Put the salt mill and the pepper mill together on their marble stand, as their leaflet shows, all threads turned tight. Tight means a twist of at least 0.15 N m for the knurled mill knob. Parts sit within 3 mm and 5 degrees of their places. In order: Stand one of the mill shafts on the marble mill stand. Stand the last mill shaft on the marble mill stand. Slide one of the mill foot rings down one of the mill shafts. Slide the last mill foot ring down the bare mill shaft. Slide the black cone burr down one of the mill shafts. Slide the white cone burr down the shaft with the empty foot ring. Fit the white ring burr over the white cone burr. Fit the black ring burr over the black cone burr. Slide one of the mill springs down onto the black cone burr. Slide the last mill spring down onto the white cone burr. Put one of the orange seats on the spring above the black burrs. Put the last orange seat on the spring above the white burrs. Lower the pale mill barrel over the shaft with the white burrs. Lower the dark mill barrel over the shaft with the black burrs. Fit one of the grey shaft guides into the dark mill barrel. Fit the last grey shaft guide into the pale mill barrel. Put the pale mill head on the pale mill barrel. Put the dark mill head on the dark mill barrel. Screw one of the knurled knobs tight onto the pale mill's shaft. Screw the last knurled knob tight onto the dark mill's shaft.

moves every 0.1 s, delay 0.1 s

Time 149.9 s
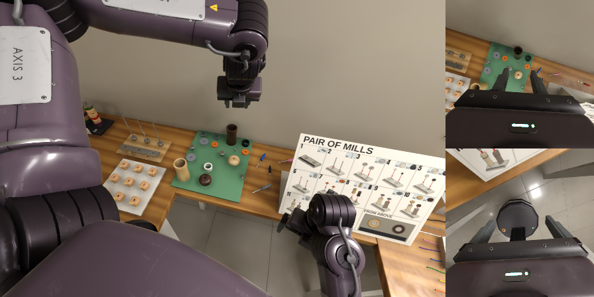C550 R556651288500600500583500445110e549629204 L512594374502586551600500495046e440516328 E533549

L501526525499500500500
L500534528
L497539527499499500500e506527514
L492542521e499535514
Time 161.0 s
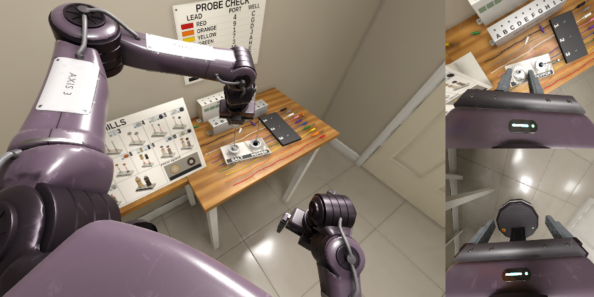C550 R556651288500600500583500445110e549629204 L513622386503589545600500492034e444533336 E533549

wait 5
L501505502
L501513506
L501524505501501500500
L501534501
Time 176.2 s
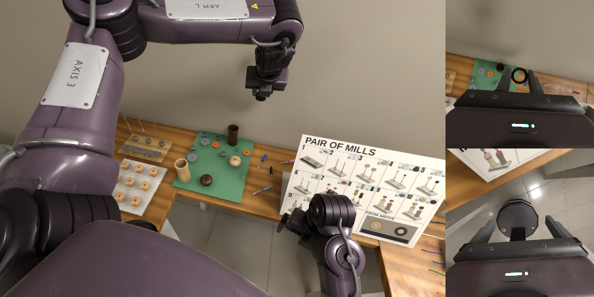C550 R556651288500600500583500445110e549629204 L533591388508583556599500486035e457523333 E533549

L501496498
hold
hold
B501499498
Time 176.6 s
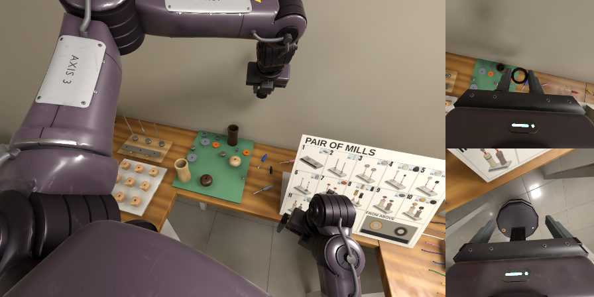C550 R555651288500600500583500445110e549629204 L533590388508583556599500486035e457522332 E533549

B502494490
B504488479
B506482468
B509476458
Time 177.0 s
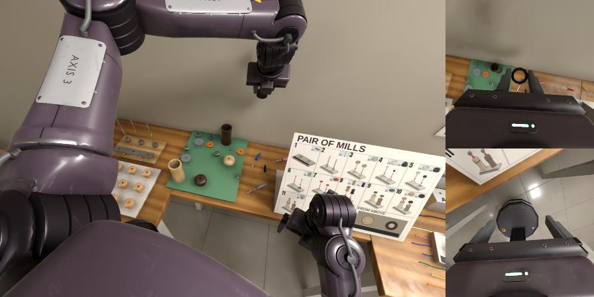C550 R557651288500600500583499445110e551629203 L534590388509583556599499486035e459522332 E533549

B510471449
B511466442
L499498498 B512463435
B513460429
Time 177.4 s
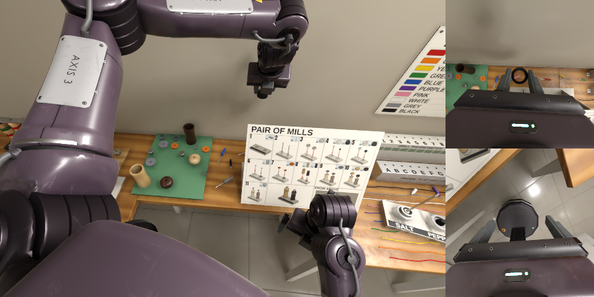C550 R556651288500600500583500445110e550629203 L534590387508583556599500486035e458521332 E533549

B514457425
B514455423
B514456423
B514456423
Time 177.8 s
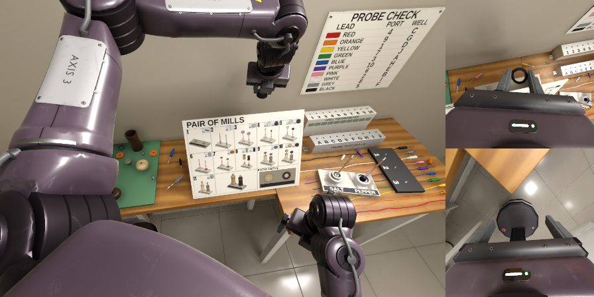C550 R555651288500600500583500445110e549629203 L533590387508583556599500486035e457521332 E533549

B513457426
B512459429
B512463435
B511467442
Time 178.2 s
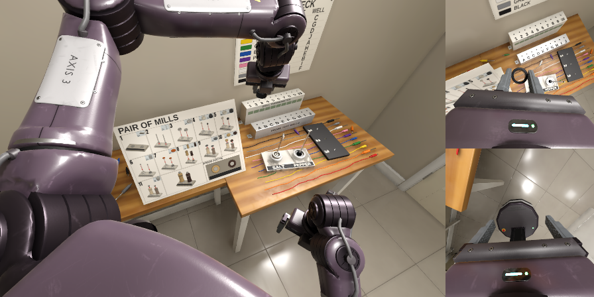C550 R555651288500600500583500445110e548629203 L533590388508583556599500486035e456521332 E533549

B510472450
B508477459
B506483469
B504488479
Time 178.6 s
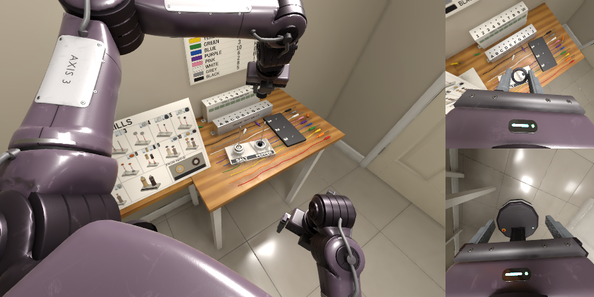C550 R555651288500600500583500445110e548629204 L533590388508583556599500486035e456521332 E533549

B502495490
hold
hold
hold
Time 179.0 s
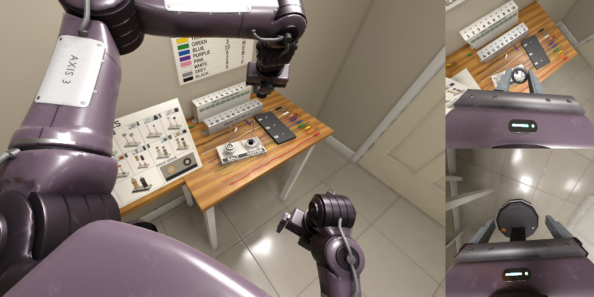C550 R555651288500600500583500445110e549629204 L533590388508583556599500486035e457522332 E533549

hold
hold
hold
hold
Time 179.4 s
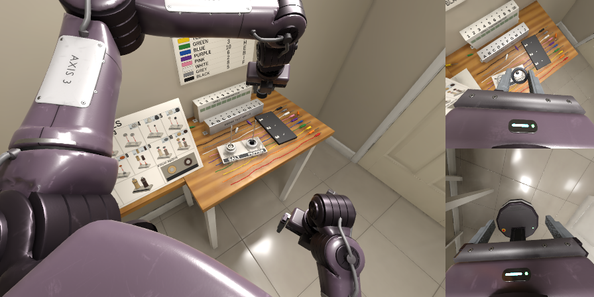C550 R555651288500600500583500445110e549629204 L533590388508583556599500486035e457522332 E533549

hold
L499505500
L500512501500501500500
L501523504
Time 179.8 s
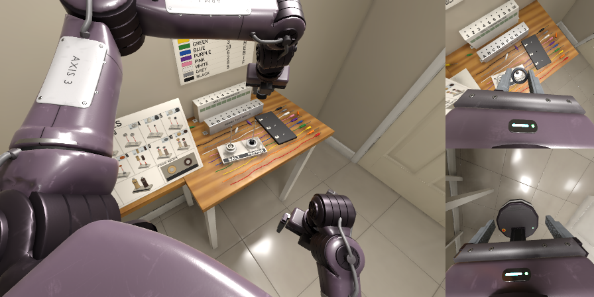C550 R556651288500600500583500445110e549629204 L533593388508583555599500485035e457523333 E533549

L501532507500501500500
L500540508500502500500
L500542509500502500500
L500537507500502500500
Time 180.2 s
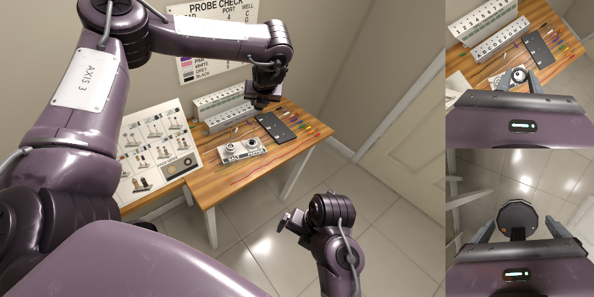C550 R556651288500600500583500445110e549629204 L533610393509583555599500483035e459531336 E533549

L500530505
L500521503501501500500e505509502
L501514500e505506501
L500508499500501500500e504504501
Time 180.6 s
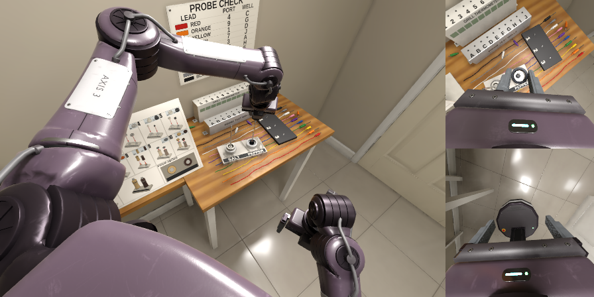C550 R555651288500600500583500445110e549629203 L534621395510583555598500481035e460536337 E533549

L500504499
L500501499
hold
L500498499
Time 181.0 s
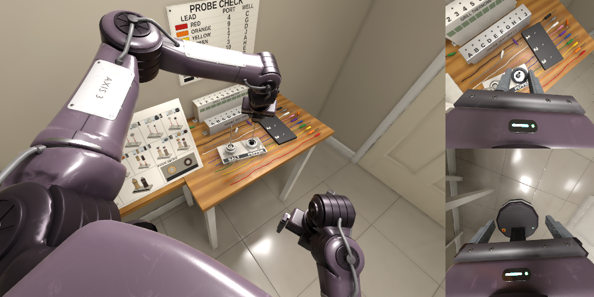C550 R555651288500600500583500445110e549629203 L534623395510583555598500481035e460536337 E533549

hold
hold
hold
L500504503
L501512506
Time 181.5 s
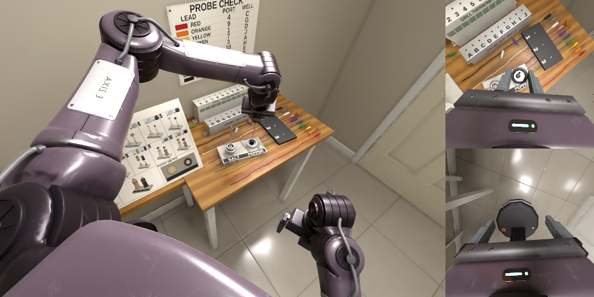C550 R555651288500600500583500445110e549629203 L534622395510583555598500481035e461537337 E533549

L501524504
L500534501
L500541499501500499500
L500543498
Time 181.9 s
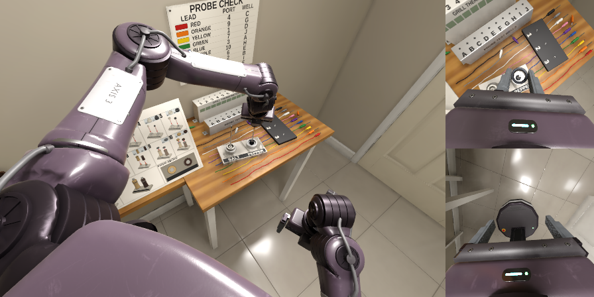C550 R555651288500600500583500445110e549629203 L534635397510583555598500481035e464544338 E533549

L499542498
L500539498500500500500e509529500
L500531498
L500522498
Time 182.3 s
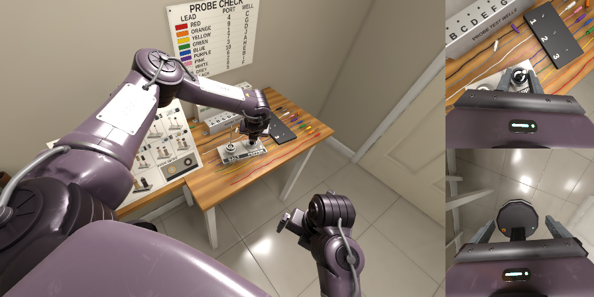C550 R555651288500600500583500445110e549629203 L534654397510583555598500481035e467555338 E533549

L500512499
L500506498500500500510
L500502498
hold
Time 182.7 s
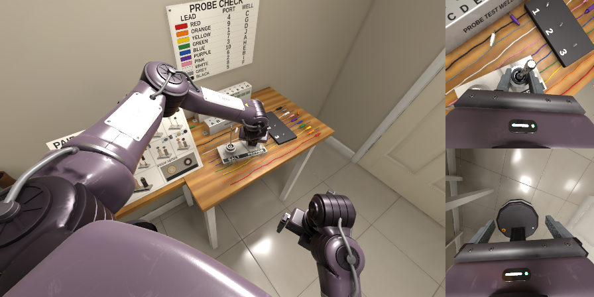C550 R555651288500600500583500445110e549629203 L534659397511583555598500481035e468558338 E533549

hold
hold
hold
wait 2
L499493495
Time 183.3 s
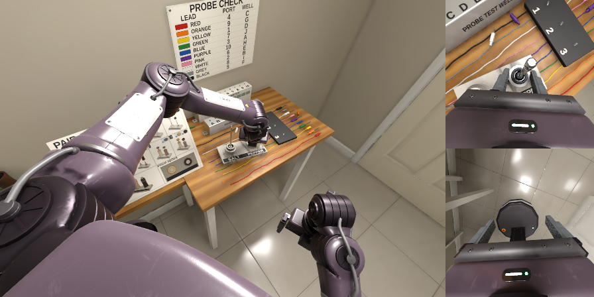C550 R555651288500600500583500445110e549629204 L534659397511583555598500481045e468558338 E533549

L498487489500500500479
L497479480
L497474471500501500500
L498477460499502500500
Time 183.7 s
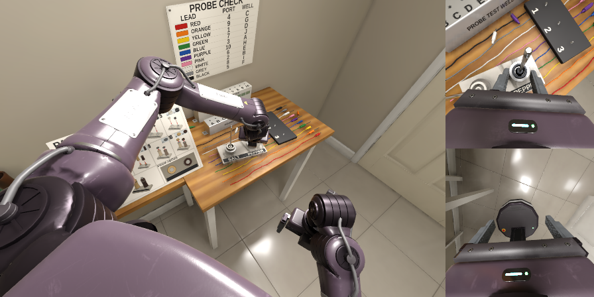C550 R555651288500600500583500445110e549629203 L533653391511583555598500481040e462552339 E533549

L499482453498502501500
L500486450498502501500
L500489449498503501500e500491499
L500490448497503501500
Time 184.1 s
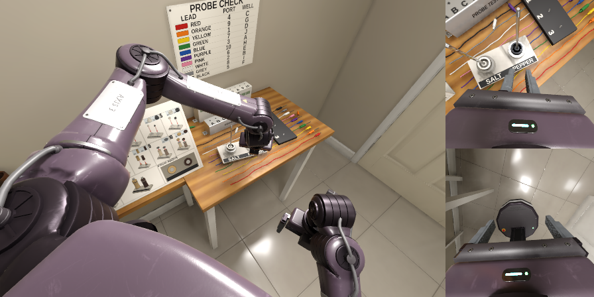C550 R556651288500600500583500445110e549629204 L533645371513584552597499477024e459548339 E533549

L501490448497503501500
L501490447497503501500
L500490447497503502500
L500490448498503502500e521492497
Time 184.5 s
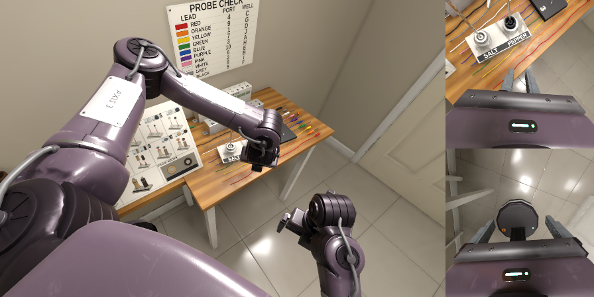C550 R556651288500600500583500445110e549629204 L532641349514586548596499473024e462546339 E533549

L501490449498503501500e527481494
L501490453497503501500e530473490
L501491459498502501500e531471487
L500494468498501501500e525478488
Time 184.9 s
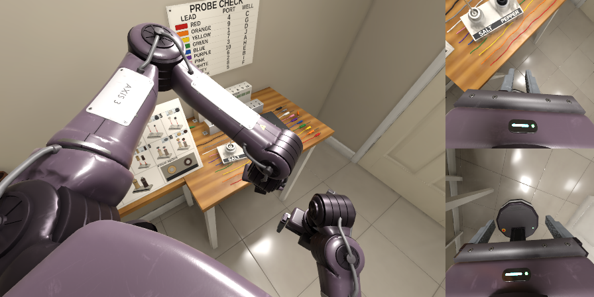C550 R556651288500600500583500445110e549629204 L533636328515588545595500468024e475536335 E533549

L499496478499501501500e516488492
L499497487499501501500e509493495
L499498492e505492496
hold
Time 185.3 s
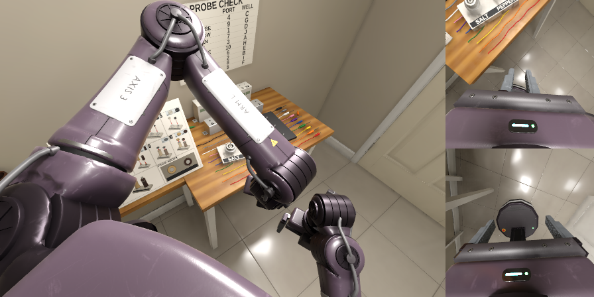C550 R556651288500600500583500445110e549629204 L532635320515589543594500467024e480531332 E533549

hold
hold
B499501502
L500500499 B498506510
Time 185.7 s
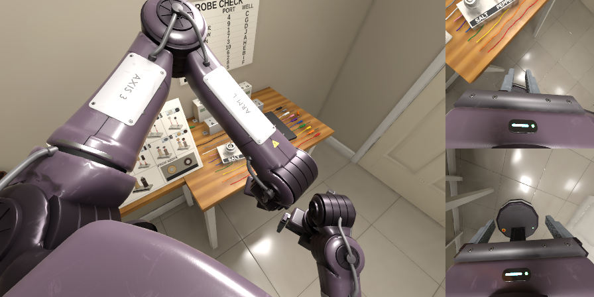C550 R555651288500600500583500445110e549629204 L532635319515589543594500467024e480530332 E533549

B496512520
B493518531
B490523541
B487528551
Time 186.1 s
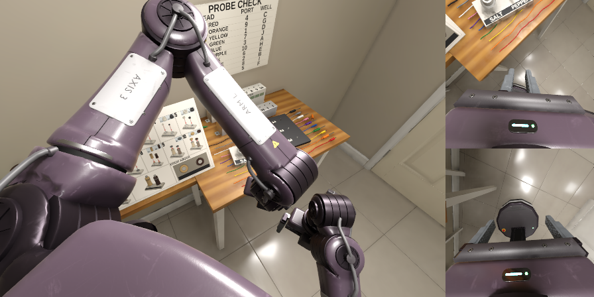C550 R555651288500600500583500445110e548629204 L532635319515589543594501467024e479531332 E533549

B485532558
B483535565
B482538570
B481541574
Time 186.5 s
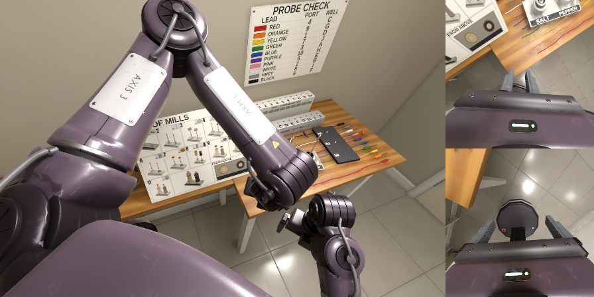C550 R555651288500600500583500445110e548629204 L532635319515589543594501467024e480530331 E533549

B480542576
B480542578
B480542577
B480541575
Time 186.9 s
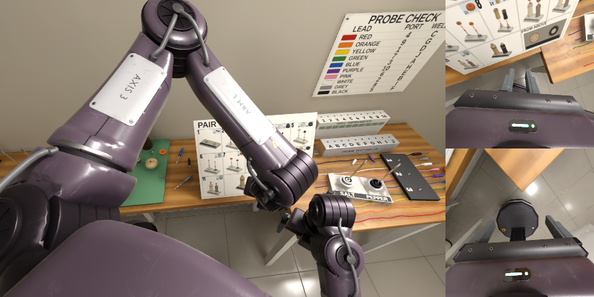C550 R555651288500600500583500445110e549629203 L532635319515589543594500467024e480531331 E533549

B481539571
B483536567
B485533560
B487528552
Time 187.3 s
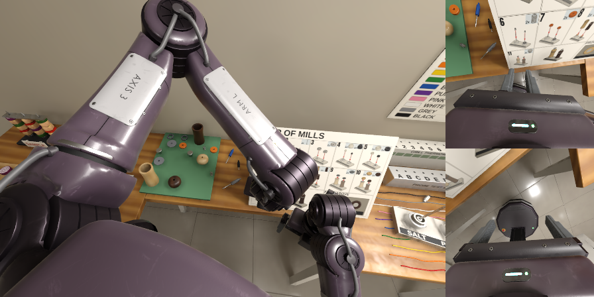C550 R556651288500600500583499445110e550629204 L533635319515589543594500467024e481531331 E533549

B490524544
B492519534
B494513523
B497507513
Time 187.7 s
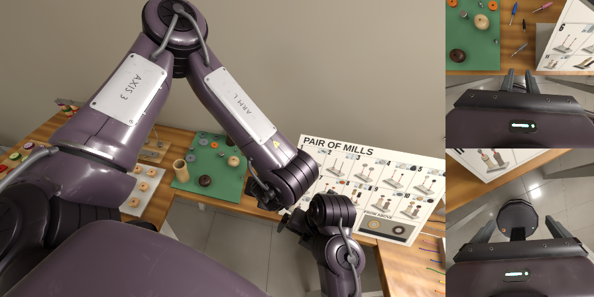C550 R556651288500600500583500445110e550629203 L533635319515589543594500467024e482531331 E533549

hold
hold
hold
hold
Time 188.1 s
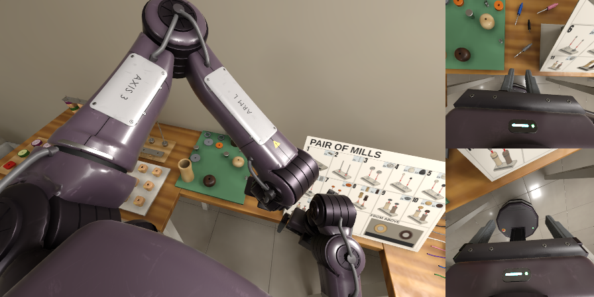C550 R555651289500600500583500445110e549629204 L532635319515589543594500467024e480531332 E533549

hold
L497503505
L496507513
L494513524
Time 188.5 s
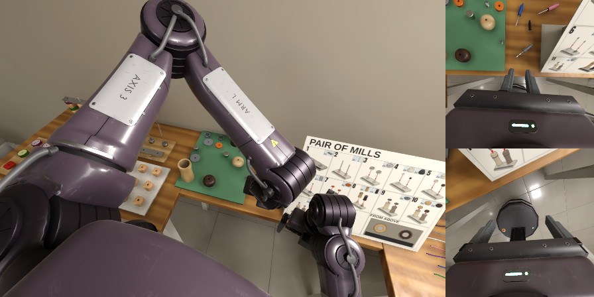C550 R556651288500600500583500445110e549629204 L532637322515589543594500467024e478532333 E533549

L492518534
L490522539e469518512
L489523541500501499500e464525512
L489522540e463528510
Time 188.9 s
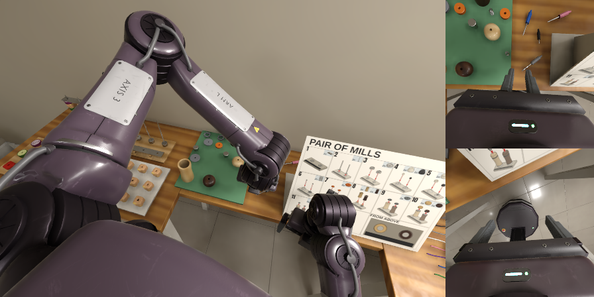C550 R556651288500600500583500445110e549629204 L528646339515589543594500466024e465539338 E533549

L490519536e468529507
L493515526e476525504
L496510518
L498505510
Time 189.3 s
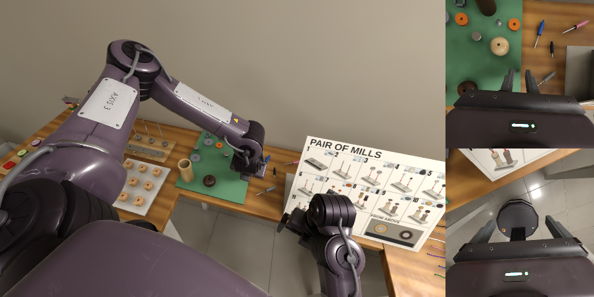C550 R556651288500600500583500445110e549629204 L525654352515589543594500466024e455549339 E533549

L499502505
hold
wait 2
L500499499
hold
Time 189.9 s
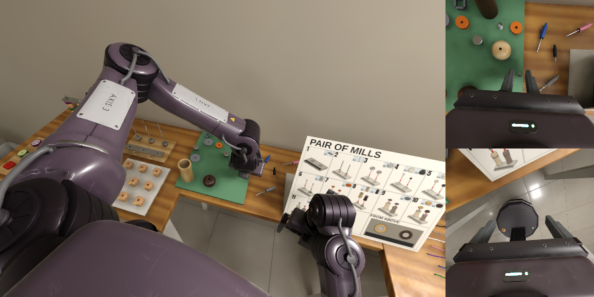C550 R556651288500600500583500445110e549629204 L524654353516589543594500466024e454549339 E533549

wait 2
L500504498
L500510498
L500517498
L500521498
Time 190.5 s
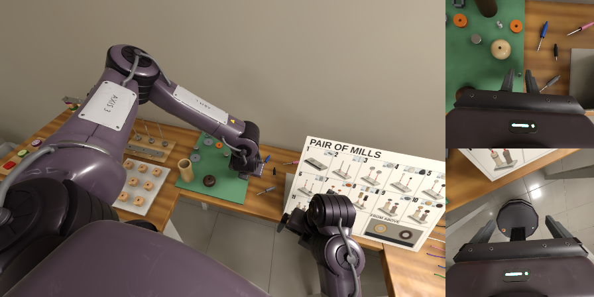C550 R556651288500600500583500445110e549629204 L524658353516589543594500466024e455552340 E533549

L500519498
L500514498500500500485e503512499
L499508499e500508500
L499504499e500505500
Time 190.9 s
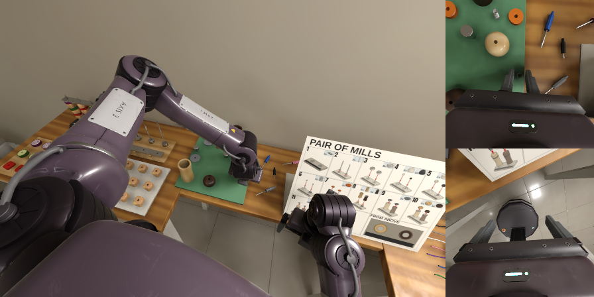C550 R556651288500600500583500445110e549629204 L524666353515589543594500466024e456557339 E533549

hold
hold
hold
hold
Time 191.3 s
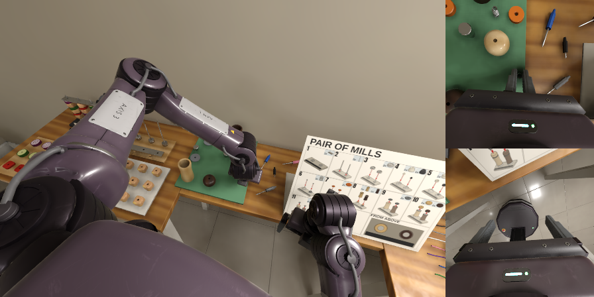C550 R556651288500600500583500445110e549629204 L524666353516589543594500466012e456556340 E533549

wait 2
L500494499
L500486499
L501475500
L501466503
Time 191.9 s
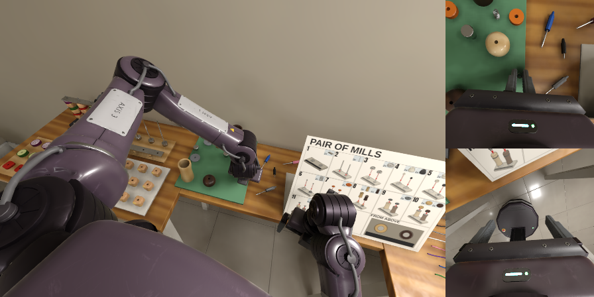C550 R556651288500600500583500445110e549629204 L524662353516589542594500466012e454554339 E533549

L503459508500498500500
L505455513500497500500
L505453515e498476498
L505453515500498501500
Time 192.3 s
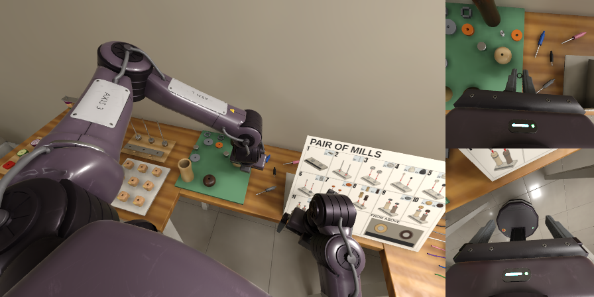C550 R556651288500600500583500445110e549628204 L526644358515589543595499468012e451544339 E533549

L505453515500497500500
L505453515500497500500
L505453515
L506453515500498501500
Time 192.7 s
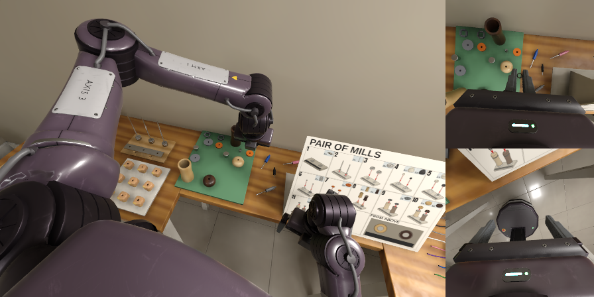C550 R556651288500600500583500445110e549629204 L528623365513589543596499472012e449536337 E533549

L506453515500497500500e507477494
L506454514501497500500e508471491
L505458513501498500500e509472490
L504464511500498501500e509474490
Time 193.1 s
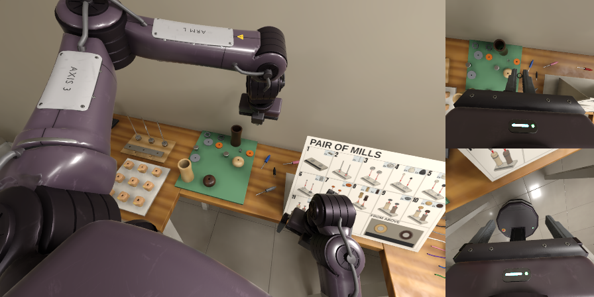C550 R556651288500600500583500445110e549629204 L530603372512589544597500475012e451524333 E533549

L503472508e509477490
L502480505501499500500e507482491
L501488502e505490495
L501493501
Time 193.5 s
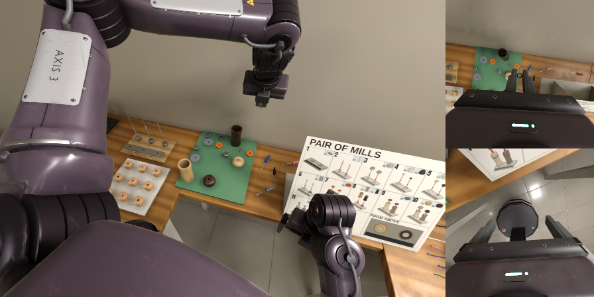C550 R556651288500600500583500445110e549629204 L532592376510589545597500477012e453516330 E533549

L500497500
hold
hold
B501498497
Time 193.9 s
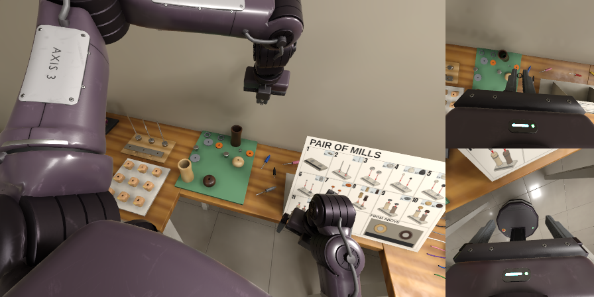C550 R556651288500600500583500445110e549629204 L532591376510589545597500477012e454516330 E533549

B502494490
B504489480
B507482469
B509476459
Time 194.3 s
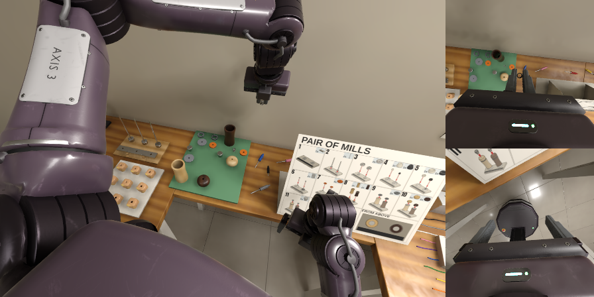C550 R557651288500600500583499445110e551629203 L533591376511589545597500477012e456516329 E533549

B510471449
B512467441
B513463435
B513460430
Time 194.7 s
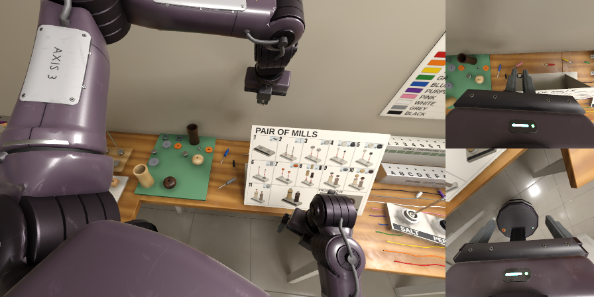C550 R556651288500600500583500445110e550629203 L532591376510589545597500477012e454516329 E533549

B514457426
B514456424
B514455422
B514456423
